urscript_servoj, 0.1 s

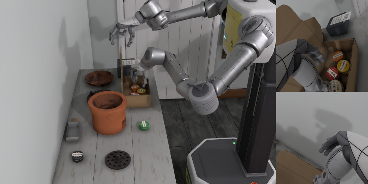R joints 68 26 -52 111 24 -105 74, 679 -14 313, 25 -1 -97, 97 -2 25, 63, tips 12 12 134, 26 90 135, 7 91 135, -11 43 71. L joints 48 45 -57 120 46 -60 31, 592 38 115, 3 -7 -100, -65 76 -8, 52, tips 13 -16 134, 25 -85 136, 7 -86 135, -11 -43 71. Torso joints 729. Base. Camera 656 1444 912, -3 -85 -52, -100 5 -2
servoj([1.1901, 0.4594, -0.9153, 1.9437, 0.4188, -1.8273, 1.2907]) # right
rq_move(101) # right
set_thumb([0.012, 0.012, 0.134]) # right
set_index([0.026, 0.090, 0.135]) # right
set_middle([0.007, 0.091, 0.135]) # right
set_ring([-0.011, 0.043, 0.071]) # right
servoj([0.8313, 0.7846, -0.9998, 2.0970, 0.8024, -1.0488, 0.5436]) # left
rq_move(126) # left
set_thumb([0.013, -0.016, 0.134]) # left
set_index([0.025, -0.085, 0.136]) # left
set_middle([0.007, -0.086, 0.135]) # left
set_ring([-0.011, -0.043, 0.071]) # left
set_torso([0.729])
set_base([0.000, 0.000, 0.0000])

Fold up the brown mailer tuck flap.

servoj([1.1892, 0.4603, -0.9146, 1.9444, 0.4191, -1.8262, 1.2905]) # right
set_thumb([0.012, 0.011, 0.134]) # right
set_ring([-0.011, 0.044, 0.071]) # right
servoj([0.8548, 0.8605, -1.0030, 2.0762, 1.0023, -0.9271, 0.3039]) # left
rq_move(125) # left
set_base([0.000, 0.000, 0.0003])
